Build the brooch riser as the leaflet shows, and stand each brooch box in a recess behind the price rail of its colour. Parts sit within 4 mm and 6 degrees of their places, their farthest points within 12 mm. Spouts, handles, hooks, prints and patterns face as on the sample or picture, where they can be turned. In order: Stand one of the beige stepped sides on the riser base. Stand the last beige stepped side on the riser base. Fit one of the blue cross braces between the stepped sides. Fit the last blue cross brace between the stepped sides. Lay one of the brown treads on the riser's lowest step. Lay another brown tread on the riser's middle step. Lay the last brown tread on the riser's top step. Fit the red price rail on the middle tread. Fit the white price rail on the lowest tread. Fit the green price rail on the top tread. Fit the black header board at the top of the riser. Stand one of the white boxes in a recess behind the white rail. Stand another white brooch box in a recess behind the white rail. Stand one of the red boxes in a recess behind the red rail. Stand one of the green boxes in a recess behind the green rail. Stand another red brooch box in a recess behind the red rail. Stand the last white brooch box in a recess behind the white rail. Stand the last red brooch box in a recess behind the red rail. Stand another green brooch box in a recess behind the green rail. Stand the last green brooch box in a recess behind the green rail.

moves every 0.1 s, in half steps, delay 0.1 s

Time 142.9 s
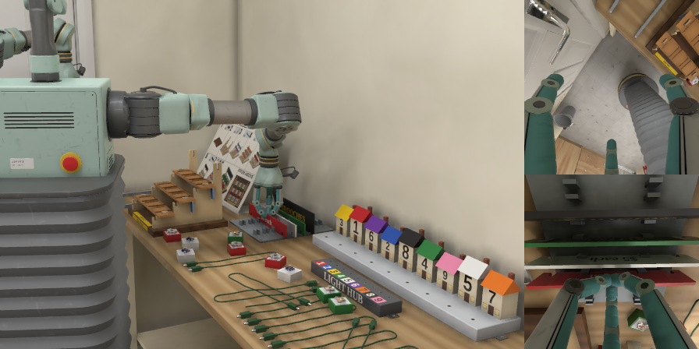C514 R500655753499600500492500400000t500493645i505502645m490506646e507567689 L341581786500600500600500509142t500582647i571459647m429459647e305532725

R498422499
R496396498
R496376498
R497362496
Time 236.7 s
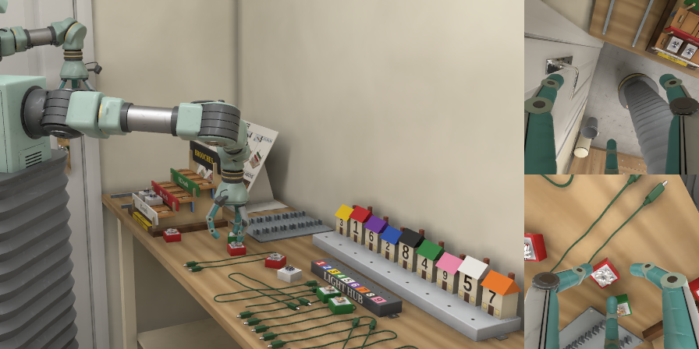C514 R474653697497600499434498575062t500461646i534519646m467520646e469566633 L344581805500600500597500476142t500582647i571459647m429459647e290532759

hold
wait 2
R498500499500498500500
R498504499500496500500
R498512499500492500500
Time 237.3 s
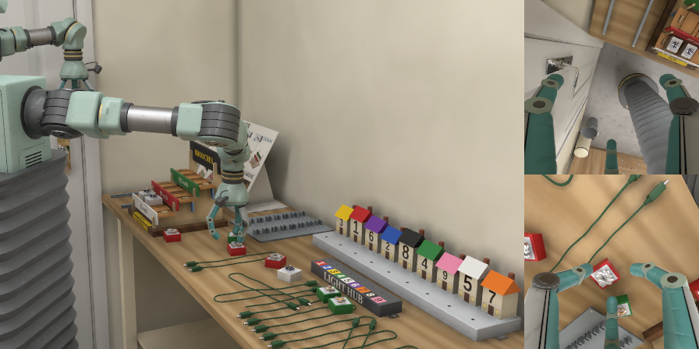C514 R474654697497600499433498574062t500461646i534519646m467520646e469566633 L344581805500600500597500476142t500582647i571459647m429459647e290532759

R499518502500490500500
R499524502500490500500
R499526502
R498526499
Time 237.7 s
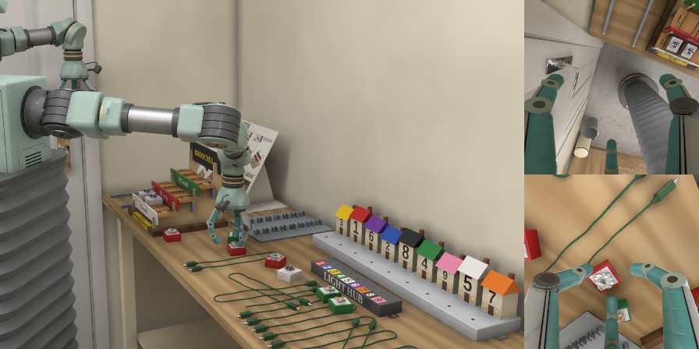C514 R474657698496600499429498571062t500461646i534519646m467520646e469567635 L344581804500600500597500476142t500582647i571459647m429459647e290532759

R498524499
R496518498
R496510498
hold
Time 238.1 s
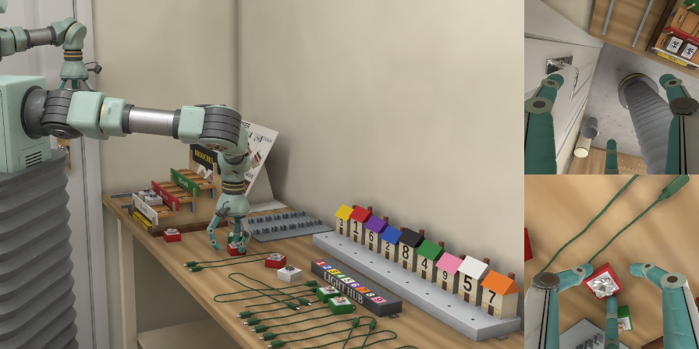C514 R474661698496600499429498570062t500461646i534519646m467520646e470569636 L344581805500600500597500476142t500582647i571459647m429459647e290532759

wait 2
Rt500504500i497498500m503498500
Rt500512500i490495500m510494500
Rt500503499i496498499m503497499
Rt500501500i498499500m501499500
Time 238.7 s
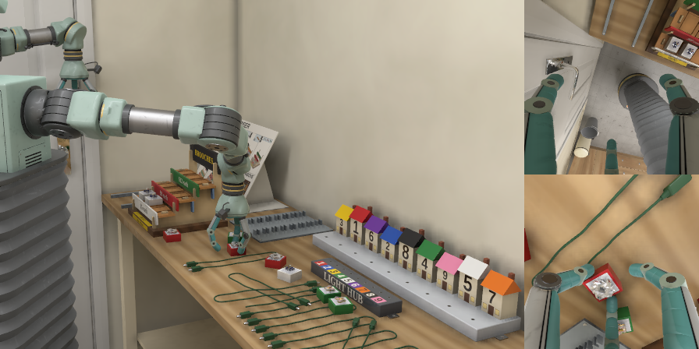C514 R474662698496600499429498570055t500465646i531517646m469518646e470569636 L344581805500600500597500476142t500582647i571459647m429459647e290532759

Rt500501500i499499500m500499500
Rt500505499i495497499m505497499
Rt500509498i491495497m510494497
Rt500507498
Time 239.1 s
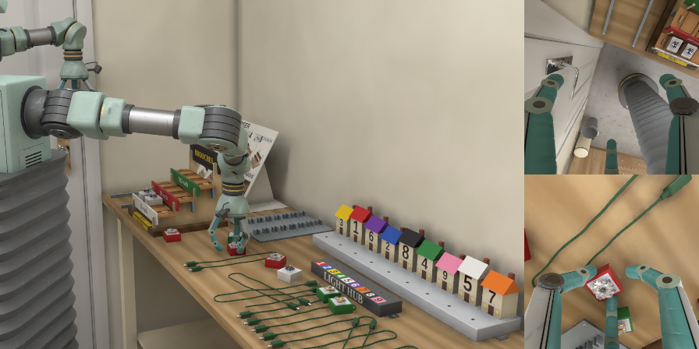C514 R474662698496600499429498570049t500468646i527515646m471517646e470569636 L344581805500600500597500476142t500582647i571459647m429459647e290532759

Ri495497499
R498490499t500506499m506492498
R498482499m505492498
R498460499
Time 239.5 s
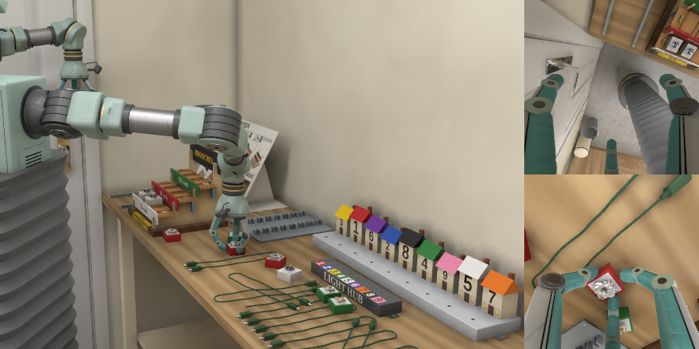C514 R474662698496600499429498570041t500469646i520511644m475518646e470569636 L344581805500600500597500476142t500582647i571459647m429459647e290532759

R495440502
R480422512500498500500
R464416526500496500500m504491498
R443424545500494500500
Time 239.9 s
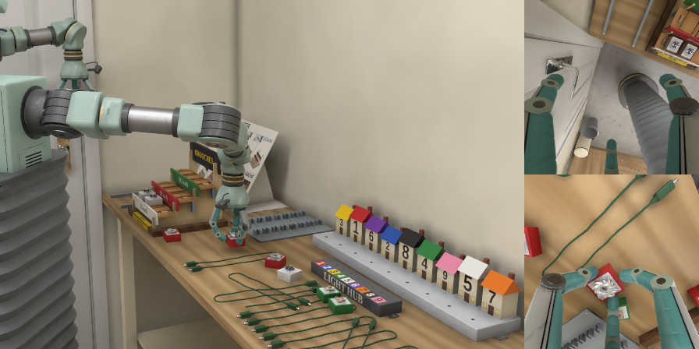C514 R474654698497600499429498570040t500469647i519511644m474518646e469567634 L344581804500600500597500476142t500582647i571459647m429459647e290532759

R425438562500494500500
R409450575500494500500e508516572
R399458581500492500500e506516589
R396460583500492500500
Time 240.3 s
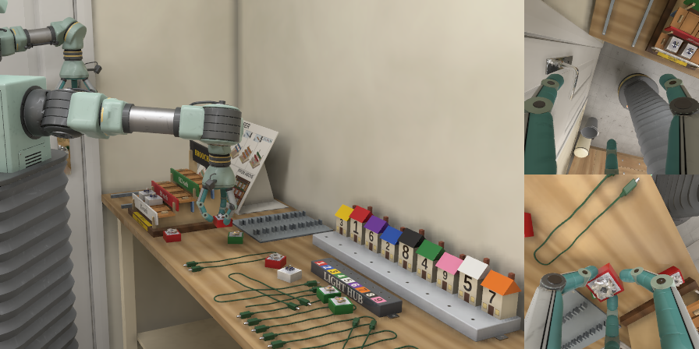C514 R463643708497600499427498568041t500469647i519511644m473517646e470567639 L344581804500600500597500476142t500582647i571459647m429459647e290532759

R396460583500492500500
R396460583500492500500
R398460584500492500500
R400462588500492500500
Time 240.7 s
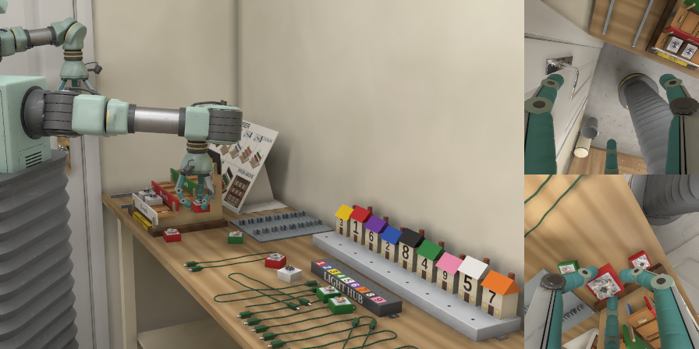C514 R446637722497600499424498565041t500469647i519511644m473517646e470570656 L344581805500600500597500476142t500582647i571459647m429459647e290532759

R405464591500492500500
R415466598500492500500
R428468607
R443472617503494499500
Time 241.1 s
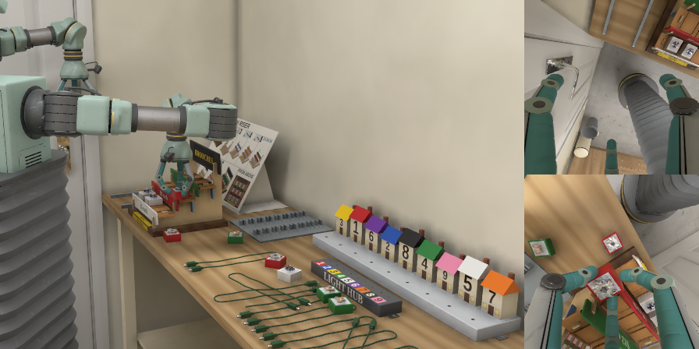C514 R431632737497600498421499561041t500469647i519511644m473517646e466571676 L344581805500600500597500476142t500582647i571459647m429459647e290532759

R456476624
R463478627503496499500
R464478630500496500500t500507498m504491498
R465478628500496500500
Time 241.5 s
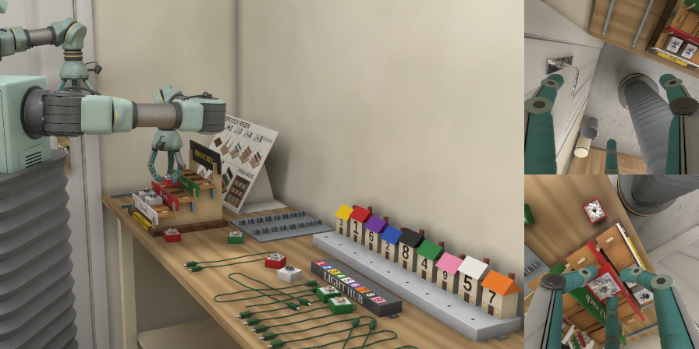C514 R423628757497600498419498559041t500469647i519511644m473517646e457570695 L344581805500600500597500476142t500582647i571459647m429459647e290532759

R466482626501496498500
R470494609503496499500
R476508589
R483522559
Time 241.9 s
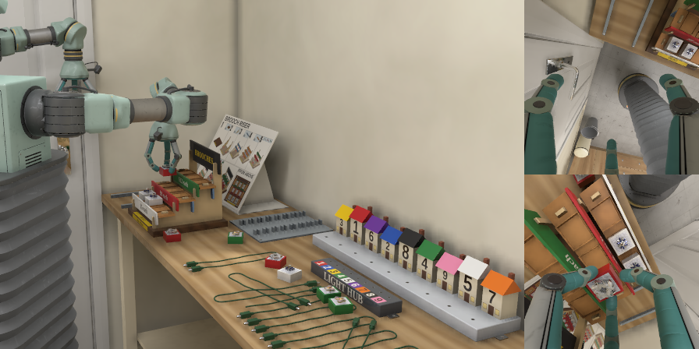C514 R417625778497600498418499557041t500469647i519511644m472516646e444567713 L344581805500600500597500476142t500582647i571459647m429459647e290532759

R490532533
R494532512
R496524503
R498516499
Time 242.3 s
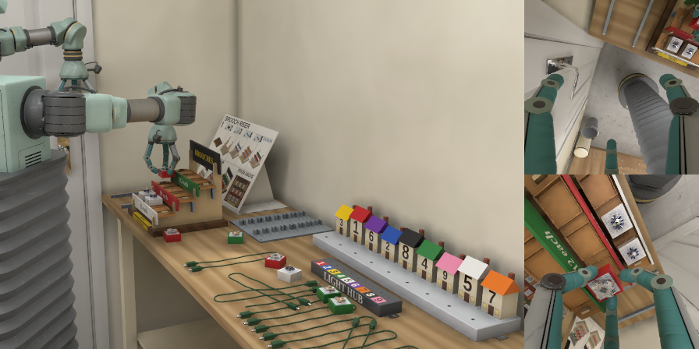C514 R415630787497600498417498556041t500469647i519511644m472516646e437569719 L344581805500600500597500476142t500582647i571459647m429459647e290532759

hold
R498504499
hold
R497498496
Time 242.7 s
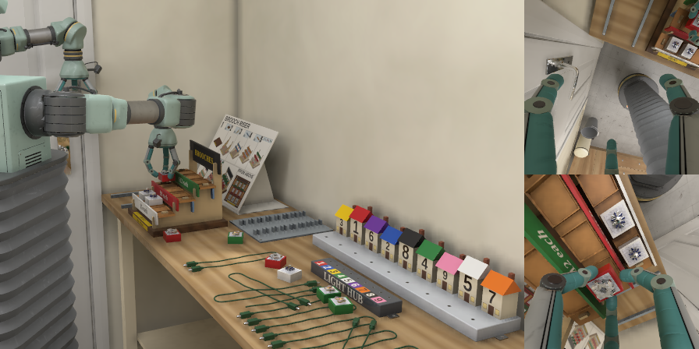C514 R415633787497600499417498556041t500469647i519511644m472516646e436571719 L344581805500600500597500476142t500582647i571459647m429459647e290532759

hold
hold
hold
hold
hold
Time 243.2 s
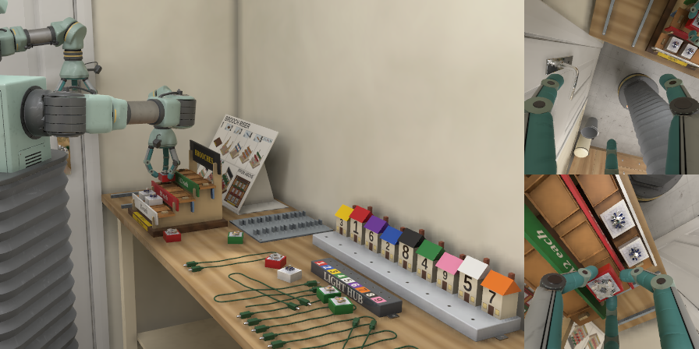C514 R415633787497600499417498556041t500469647i519511644m472516646e437571719 L344581805500600500597500476142t500582647i571459647m429459647e290532759

R497496496
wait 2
R497498496500498500500
R497500496
R497504496497498501500
R498508495497498501500
R498510495497496501500
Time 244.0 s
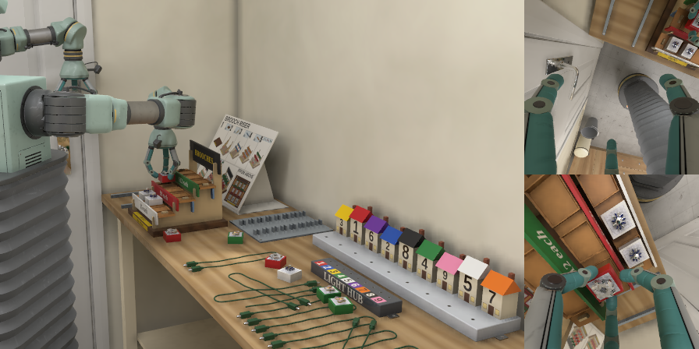C514 R415633786497600498417498555041t500469647i519511644m472516646e437571719 L344581805500600500597500476142t500582647i571459647m429459647e290532759

R498510495
R497510496
R497510496
R496510498m506493498
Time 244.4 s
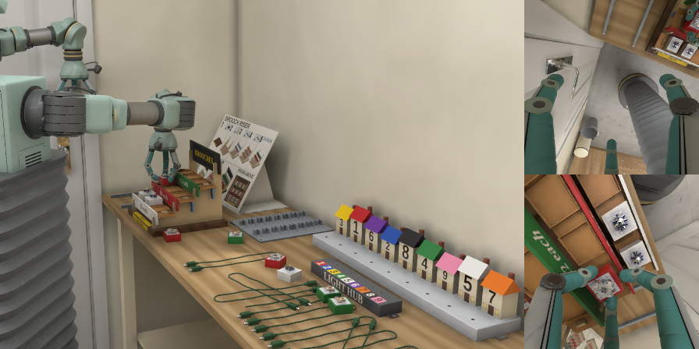C514 R416636786496600497416498554041t500469647i519511644m472516646e436572719 L344581805500600500597500476142t500582647i571459647m429459647e290532759

R496508498
R496506498
hold
R499500497
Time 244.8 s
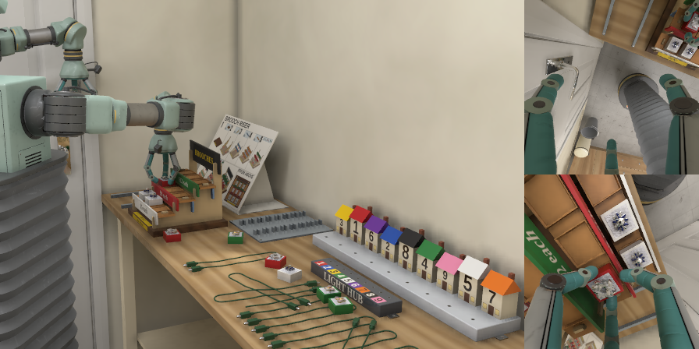C514 R415638786496600497416499554041t500469647i519511644m472516647e436574719 L344581805500600500597500476142t500582647i571459647m429459647e290532759

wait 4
Rt500503499m503496499
Rt500499500m500499500
Rt500498500i501501500m499501500
Rt500497500i503502500m497501500
Rt500497500i504502500m496502500
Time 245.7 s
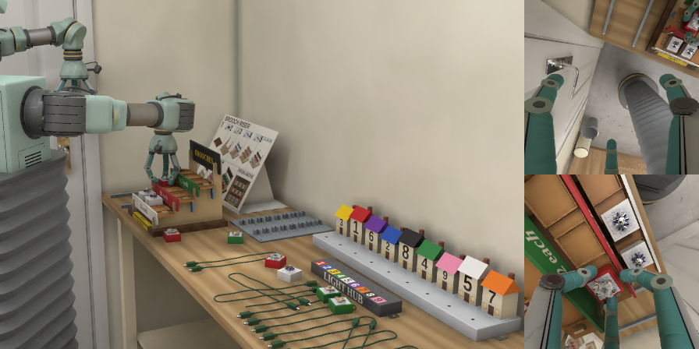C514 R416638786496600497416498554043t500467647i519511644m471517647e436574719 L344581805500600500597500476142t500582647i571459647m429459647e290532759

Rt500494500i510506501m494503500
Ri511506502m496502500
Rt500497500i509505502m498500500
Ri506503501
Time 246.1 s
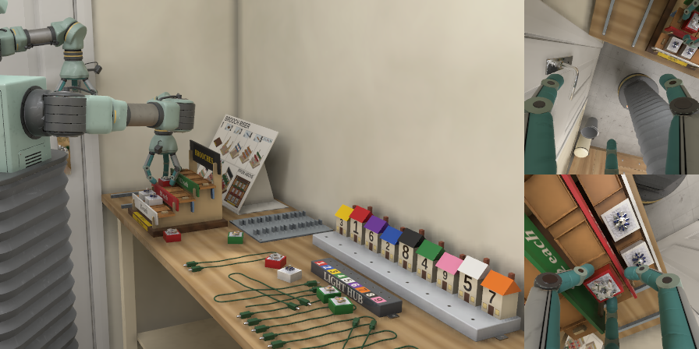C514 R416638786496600497416498554057t500462647i528516645m466520647e436574719 L344581805500600500597500476142t500582647i571459647m429459647e290532759

Ri503502501
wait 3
R496494498
R497484496
R497468496
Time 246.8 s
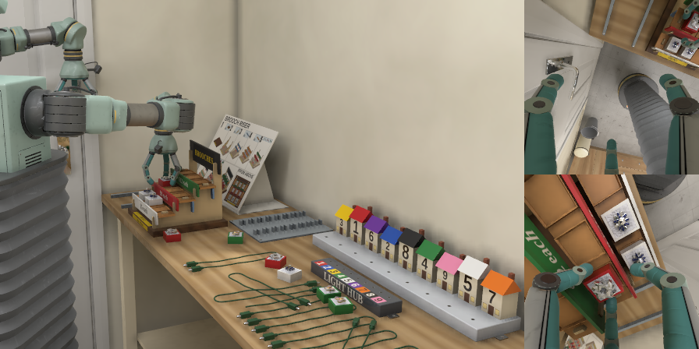C514 R416638786496600497416498554062t500461647i533519647m466519647e436574719 L344581805500600500597500476142t500582647i571459647m429459647e290532759

R497444496
R498418495
R501406485500502500500
R510408467500504500500
